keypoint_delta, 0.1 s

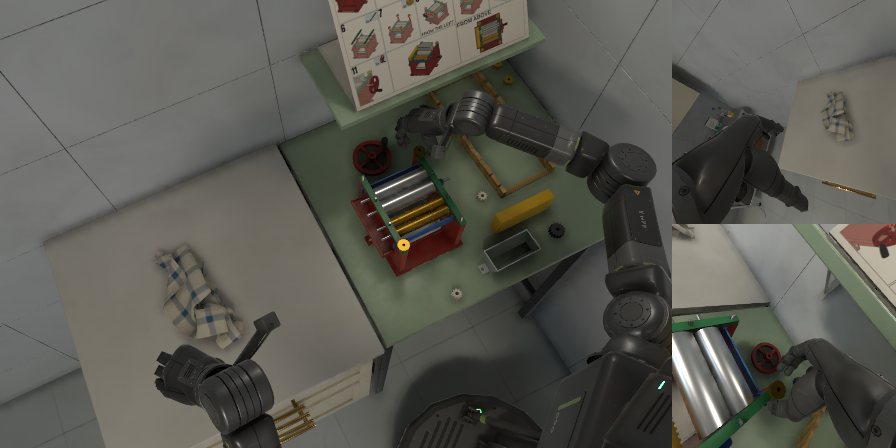R 143 1181 732, -1 100 0, -83 0 56, 42, tips 14 13 125, 24 71 125, 7 71 125, -10 40 66, -22 38 59. L -232 941 172, 0 100 0, 89 0 -45, 96, tips 15 12 123, 21 -106 124, 4 -106 125, -13 -107 122, -28 -104 102. Base. Camera 1329, -3 91 42, 100 3 0

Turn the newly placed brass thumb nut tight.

R494501495487499509515499490t501508500i500499500m500500500r500500500l500500500 L500500501499500500499501500 B500500500
